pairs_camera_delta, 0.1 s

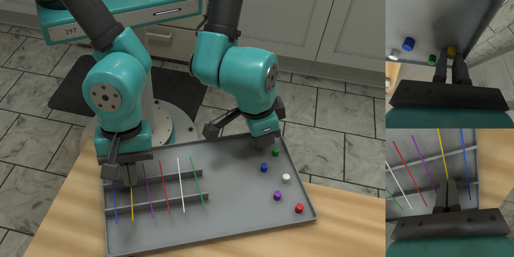R -117 86 735, 4 82 57, -99 11 -9, 1. L 146 17 815, 26 58 77, -19 -75 63, 13. Camera 659, 0 -65 -76

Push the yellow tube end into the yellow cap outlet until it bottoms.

R: position x=+2 y=-7 z=-8 rotation rx=+0.0 ry=+0.4 rz=-0.3 grip=-1 | L: position x=-1 y=-8 z=-9 rotation rx=+0.5 ry=-1.0 rz=-0.4 grip=-13
